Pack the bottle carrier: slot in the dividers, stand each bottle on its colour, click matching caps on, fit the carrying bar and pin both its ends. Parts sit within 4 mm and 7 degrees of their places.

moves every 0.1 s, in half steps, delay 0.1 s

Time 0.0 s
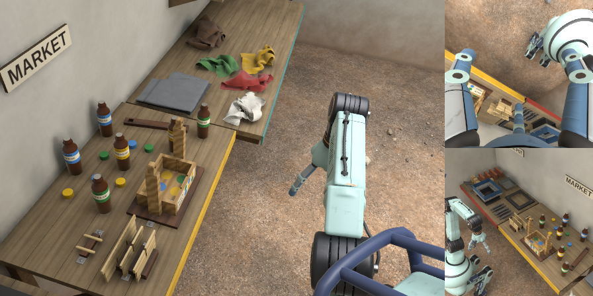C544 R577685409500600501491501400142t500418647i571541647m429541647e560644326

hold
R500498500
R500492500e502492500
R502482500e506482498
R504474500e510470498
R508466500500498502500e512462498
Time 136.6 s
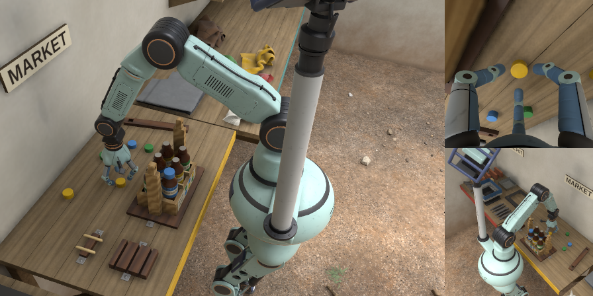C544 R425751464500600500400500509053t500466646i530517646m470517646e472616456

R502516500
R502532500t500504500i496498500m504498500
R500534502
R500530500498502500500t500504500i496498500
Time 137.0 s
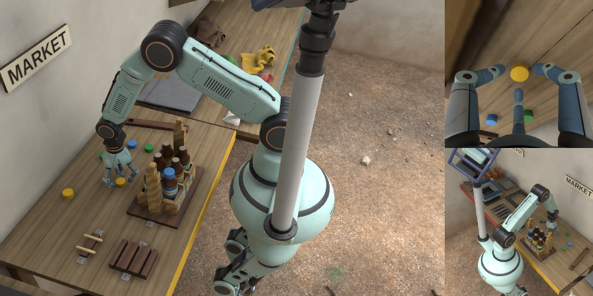C544 R426755464500600500400500509050t500468646i529517646m472516646e470620456

R500518500t500504500i496498500m504498500
Rt500504500i496498500m504498500
Rt500504500i496498500
Rt500504500i496497500m504498500
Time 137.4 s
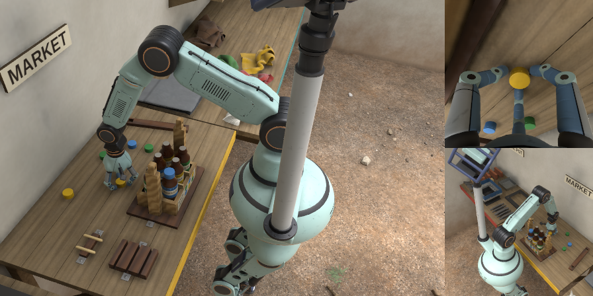C544 R426759464500600499400500510039t500473646i524514646m476514646e469621457

Rt500504500i496497500m504498500
R500498500t500504500i496497500m504498500
R502482498t500504500i496498500m504498500
R508462496t500502499i496498498m503498498
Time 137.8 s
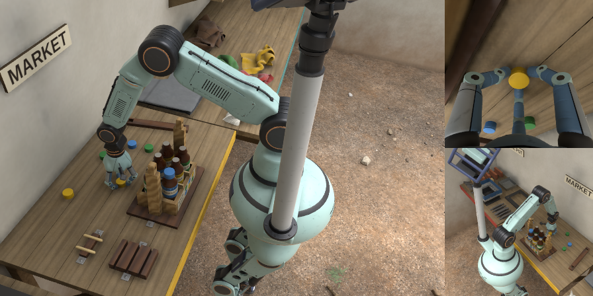C544 R426758464500600499400500510032t500476647i521512647m479512647e470620457

R520442494500502500500t500506498i491495496m509495496
R532426490t500510496i486492493m513492493
R538418488500504500500t500510496m513493494
R542414486i488492494
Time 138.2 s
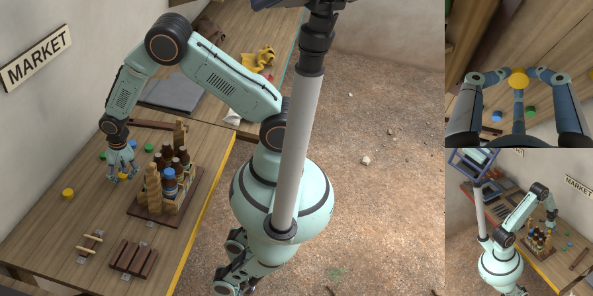C544 R431744462499600499401499511030t500477646i519511646m480511646e478606455

R544414486500502498500
R546414486500504498500
R550416487500504498500
R554418487500504498500
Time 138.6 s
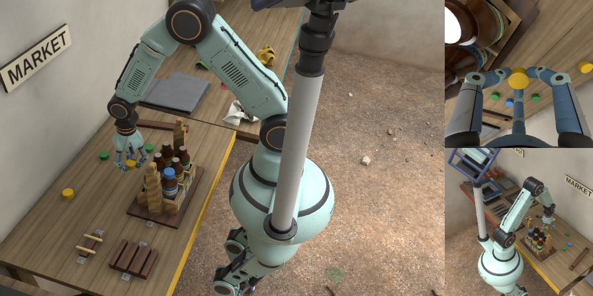C544 R441725459499600500401499514029t500477646i519511646m480511646e493590451

R562424489500504498500
R570434493500506498500
R580450497500508498500
R586466501500508498500
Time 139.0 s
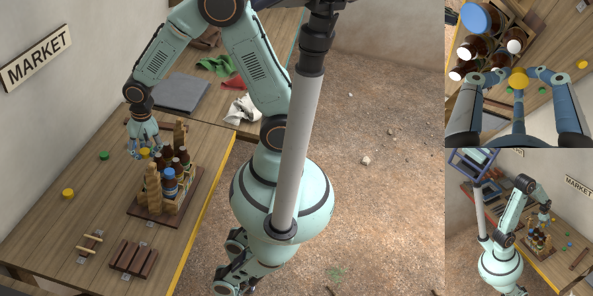C544 R456709457499600500402499518029t500478646i519511646m480511646e512578449

R586486503500510498500
R582502503500510500500
R558518501500508498500
R532526500500506498500
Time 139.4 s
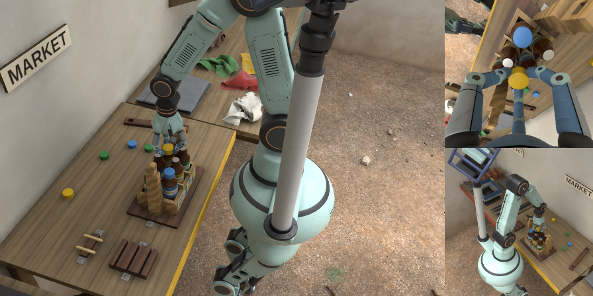C544 R472707457499600500403499524029t500478646i519511646m480511646e522574448

R512518500
R502506500
hold
hold
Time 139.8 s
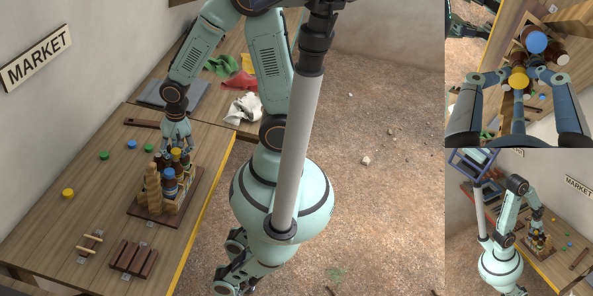C544 R476711457500600500404500527029t500478646i519511646m480511646e521574448

R498510500500500498500t500517491i479487487m522489488
R498520498500500496500t500527484i468481476m533482477
R498526498t500529483i466479474m535481474
R500526500i466479474m535480474
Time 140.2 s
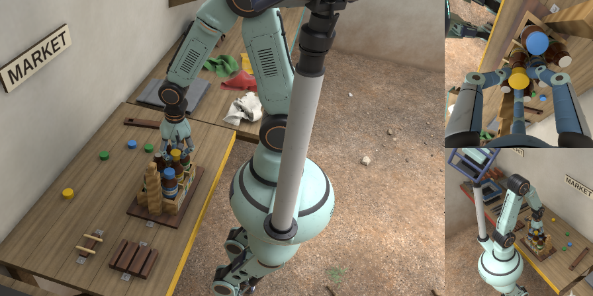C544 R476714457501600500404501527028t500479645i519511645m481511646e516576449

R502526500t500527484
R502526500
R500526500
R500524500
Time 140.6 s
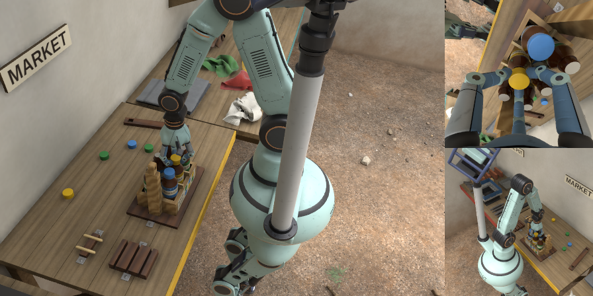C544 R476719457501600500404501527027t500479645i519511645m481511645e511578450

R500524500
R500524500
R500516500
R500504500
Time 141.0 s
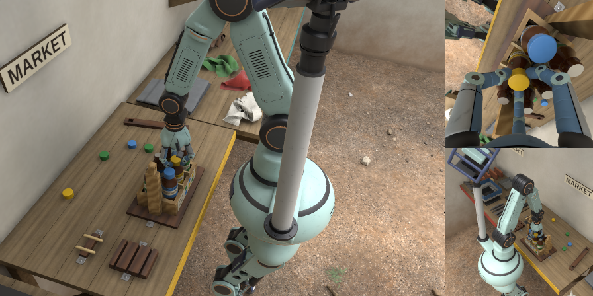C544 R476720457501600500404501527027t500479645i519511645m481511645e511579450

R500488500
R500474500
R500476500
hold
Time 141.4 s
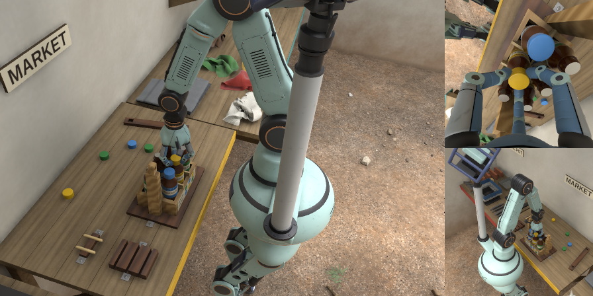C544 R476717457501600500404501527027t500479645i519511645m481511645e514577449

R498496500
R498496500
hold
hold
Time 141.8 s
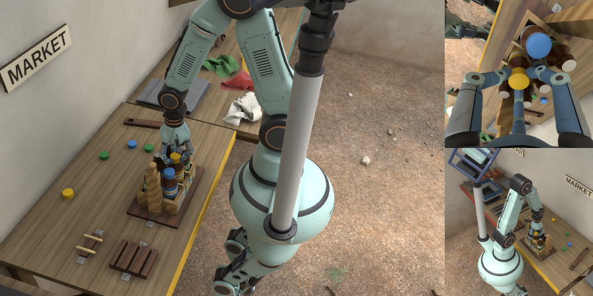C544 R476716457501600500404501527027t500479645i519511645m481511645e515577449

hold
R500514500t500517492i477487487m523487487
R500526500t500503499i496497499m504497499
R502518500t500498500i501501500m499501500
